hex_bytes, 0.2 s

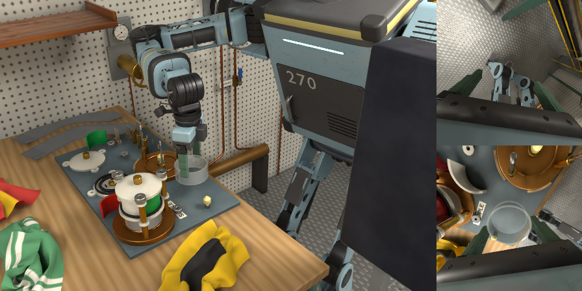R -88 586 907, 0 100 0, 27 0 96, 88. L 369 779 803, -26 95 15, -88 -30 37, 110. Base. Camera 1487, -1 51 86, 100 3 0

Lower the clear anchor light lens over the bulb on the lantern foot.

85B83B5DA80D7FC81A3D7800800800800800800000800800800
